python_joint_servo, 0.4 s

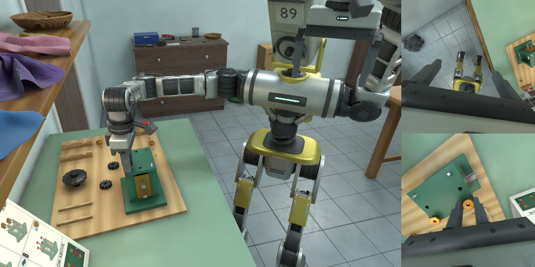R joints 86 63 -70 89 -92 106 90, 461 -376 990, 0 0 -100, 90 44 0, 24. L joints 160 4 -140 57 -17 109 -148, 392 95 1305, 0 0 -100, 0 -100 0, 110. Torso joints 371. Base. Camera 969 80 1486, -78 -35 -51, -40 91 0
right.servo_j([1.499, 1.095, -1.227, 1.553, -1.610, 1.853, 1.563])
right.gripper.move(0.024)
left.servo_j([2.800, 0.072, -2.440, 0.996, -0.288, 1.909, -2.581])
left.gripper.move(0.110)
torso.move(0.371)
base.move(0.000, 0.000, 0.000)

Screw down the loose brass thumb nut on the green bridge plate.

right.servo_j([1.480, 1.090, -1.199, 1.545, -1.623, 1.865, 2.402])
right.gripper.move(0.000)
